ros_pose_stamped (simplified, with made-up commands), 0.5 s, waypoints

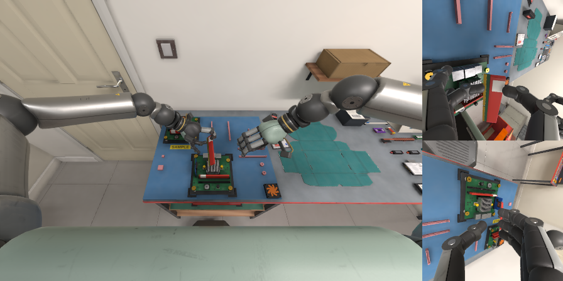R 406 -129 255, -7 63 -77, -24 74 63, 20, tips 0 -20 145, 23 18 146, 0 18 147, -23 18 146. L 501 7 168, 1 -70 -71, 0 -71 70, 28, tips 0 25 129, 23 -78 144, 0 -21 131, -23 -79 144. Base. Head 0 54. Camera 128 -1 691, 58 0 -81, 0 -100 0
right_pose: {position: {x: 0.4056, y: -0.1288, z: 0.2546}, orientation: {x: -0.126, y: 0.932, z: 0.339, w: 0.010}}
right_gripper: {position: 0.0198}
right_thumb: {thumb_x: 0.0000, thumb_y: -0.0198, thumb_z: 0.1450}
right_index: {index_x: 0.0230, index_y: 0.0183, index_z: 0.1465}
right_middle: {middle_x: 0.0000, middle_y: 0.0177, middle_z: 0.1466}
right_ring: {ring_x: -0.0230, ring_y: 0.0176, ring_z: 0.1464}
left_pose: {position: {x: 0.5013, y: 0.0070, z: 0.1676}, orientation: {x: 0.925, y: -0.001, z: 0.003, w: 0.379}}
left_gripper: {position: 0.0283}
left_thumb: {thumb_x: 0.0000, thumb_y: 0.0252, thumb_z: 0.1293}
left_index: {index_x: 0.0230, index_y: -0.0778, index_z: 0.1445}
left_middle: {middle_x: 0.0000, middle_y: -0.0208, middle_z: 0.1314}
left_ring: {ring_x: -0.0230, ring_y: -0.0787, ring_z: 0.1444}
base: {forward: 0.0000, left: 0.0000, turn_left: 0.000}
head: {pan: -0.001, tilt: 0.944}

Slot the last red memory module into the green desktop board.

right_pose: {position: {x: 0.4160, y: -0.0699, z: 0.2402}, orientation: {x: -0.058, y: 0.923, z: 0.379, w: 0.027}}
right_gripper: {position: 0.0195}
right_thumb: {thumb_x: 0.0000, thumb_y: -0.0192, thumb_z: 0.1450}
right_index: {index_x: 0.0230, index_y: 0.0184, index_z: 0.1464}
right_middle: {middle_x: 0.0000, middle_y: 0.0178, middle_z: 0.1465}
right_ring: {ring_x: -0.0230, ring_y: 0.0177, ring_z: 0.1464}
left_pose: {position: {x: 0.5014, y: 0.0070, z: 0.1677}, orientation: {x: 0.925, y: -0.001, z: 0.003, w: 0.379}}
left_gripper: {position: 0.0135}
left_thumb: {thumb_x: 0.0000, thumb_y: 0.0098, thumb_z: 0.1217}
left_index: {index_x: 0.0230, index_y: -0.0778, index_z: 0.1444}
left_middle: {middle_x: 0.0000, middle_y: 0.0042, middle_z: 0.1153}
left_ring: {ring_x: -0.0230, ring_y: -0.0790, ring_z: 0.1443}
